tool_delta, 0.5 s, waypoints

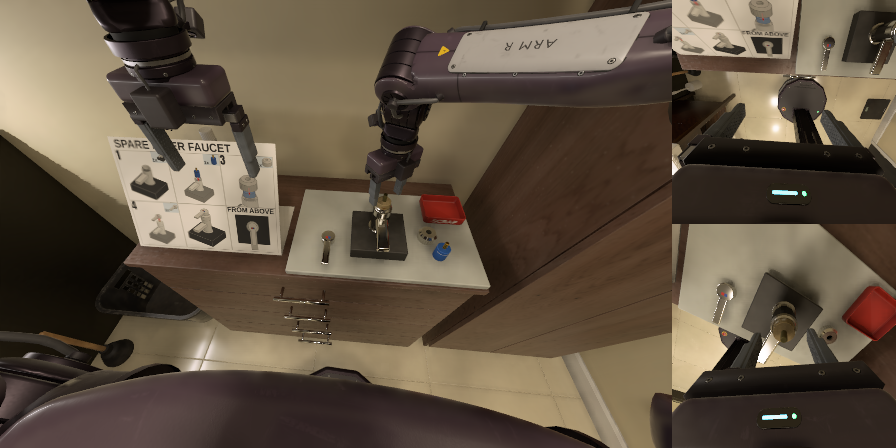R 121 375 394, 0 100 0, 86 0 51, 64. L -181 203 277, 0 100 0, 99 0 -13, 110. Base. Camera 559, 0 78 63, 100 0 0

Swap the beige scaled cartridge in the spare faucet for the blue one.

R500500521500500500500 L500500500 B500500500
